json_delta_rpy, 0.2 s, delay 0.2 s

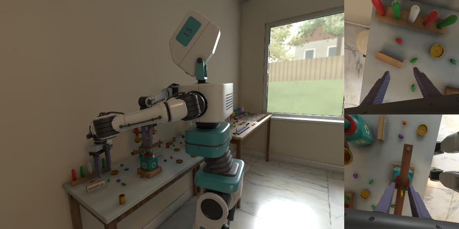R 400 45 182, 0 0 -100, -98 19 0, 37. L 539 265 80, -1 0 -100, 17 -99 0, 67. Base. Camera -227 881 528, 47 -87 -16, -88 -47 -4

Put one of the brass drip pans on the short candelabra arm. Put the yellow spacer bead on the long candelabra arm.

{"right": {"position": {"x": -8.3, "y": -34.9, "z": 4.9}, "rotation": {"roll": -0.8, "pitch": -0.1, "yaw": 3.3}, "grip": 0.31}, "left": {"position": {"x": 16.3, "y": -34.6, "z": -9.1}, "rotation": {"roll": 0.0, "pitch": -0.2, "yaw": 0.8}}}
